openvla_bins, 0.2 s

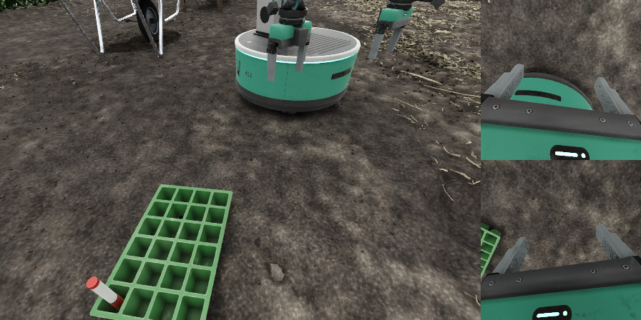R 131 -257 629, 2 74 67, 79 -42 44, 105. L 480 -370 736, 2 74 67, -79 42 -44, 110. Camera 533, -2 -74 -67

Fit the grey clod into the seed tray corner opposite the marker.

126 140 120 123 110 111 225 128 128 128 128 128 128 255
